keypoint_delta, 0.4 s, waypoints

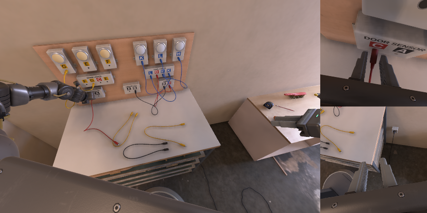R 473 411 267, -38 76 53, 81 -1 58, 25. L -493 625 600, -13 78 61, 98 0 21, 25. Base. Head 12 50. Camera 744, 0 77 64, 100 0 0

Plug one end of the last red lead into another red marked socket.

R500500500 L500466421542502487541501512 B500500500
